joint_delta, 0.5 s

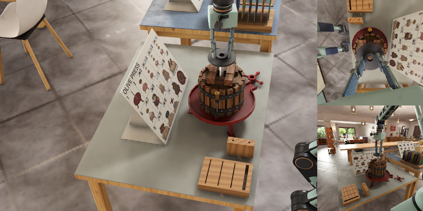R joints -5 20 -12 90 4 71 -113, 524 -38 335, 0 0 -100, 97 26 0, 41. Torso joints 317. Base. Camera 333 1192 1274, 25 -68 -69, -96 -27 -9

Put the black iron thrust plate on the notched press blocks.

R502504502521501474497490 B500500500
